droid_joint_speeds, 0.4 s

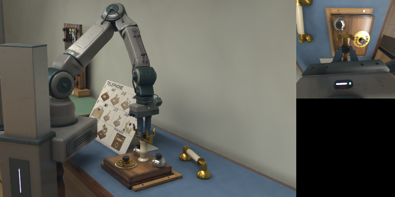R joints 29 45 -71 133 62 50 161, 81 -360 159, 0 0 -100, -82 57 0, 23. Torso joints 566. Base. Camera -1191 -728 606, 94 26 -23, 27 -96 2

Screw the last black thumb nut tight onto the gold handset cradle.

[0.00, 0.00, 0.00, 0.00, 0.00, 0.00, 0.01, 0.66, 0.000, 0.000, 0.000, 0.000]
